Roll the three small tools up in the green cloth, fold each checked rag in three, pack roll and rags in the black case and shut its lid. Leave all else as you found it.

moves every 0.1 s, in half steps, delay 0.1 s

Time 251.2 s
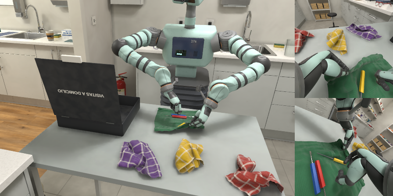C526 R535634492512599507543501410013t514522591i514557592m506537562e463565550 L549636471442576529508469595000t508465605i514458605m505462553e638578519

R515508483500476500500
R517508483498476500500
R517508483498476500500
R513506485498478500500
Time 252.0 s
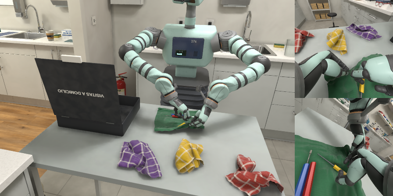C526 R541638484510599510569501427013t514522591i514557592m506537562e472571546 L549636471442576529508469595000t508465605i514458605m505462553e638578519

hold
hold
hold
L500498500
L500500496496502498500
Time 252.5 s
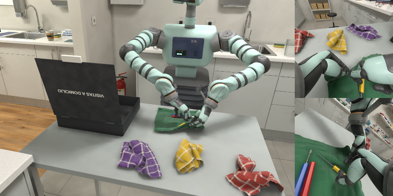C526 R541638484510599510569500428013t514522591i514557592m506537562e472571546 L549636471442576529508469595000t508465605i514458605m505462553e638578519

L498504494492502496500
L498506492492502496500
L499508488490502493500
L499512488488502491500
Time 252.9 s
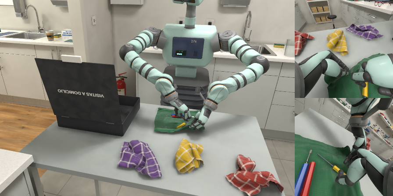C526 R541638484510599510569500428013t514522591i514557592m506537562e472571546 L549638468446580526508475596000t508465605i514458605m505462553e636579518

R500498502 L499512490488502491500
L500512492490500493500
L500508496492500494500
L500504500494500496500
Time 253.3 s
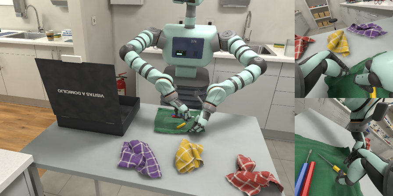C526 R541638484510599510569500428013t514522591i514557592m506537562e472571546 L549641465451585520508481598000t508465605i514458605m505462553e634580518

L500500500496500498500
hold
hold
hold
R500500504
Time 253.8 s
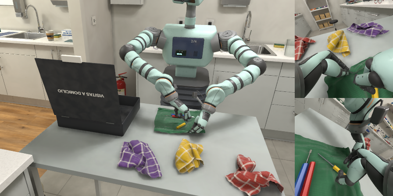C526 R541638484510599510569500428013t514522591i514557592m506537562e472571546 L549642465451585519508483598000t508465605i514458605m505462553e633580518

R502502504
R502506502500502500500
R502508502500504500500
R504512502500504500500
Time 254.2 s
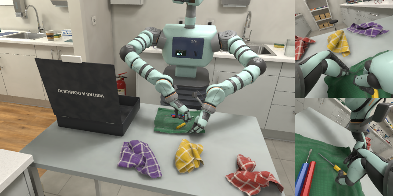C526 R541640484510599510568500427013t514522591i514557592m506537562e472572546 L549642465451585519508483598000t508465605i514458605m505462553e633580518

R504514502
R504516502500502500500
R502514502
R500512502
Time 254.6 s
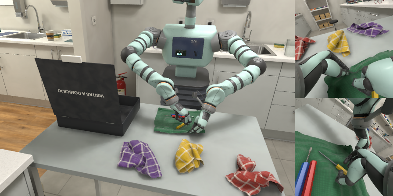C526 R542644484510599510567501426013t514522591i514557592m506537562e474574546 L549642465451585519508483598000t508465605i514458605m505462553e633580518

R500510502
R500506502
R500504504
hold
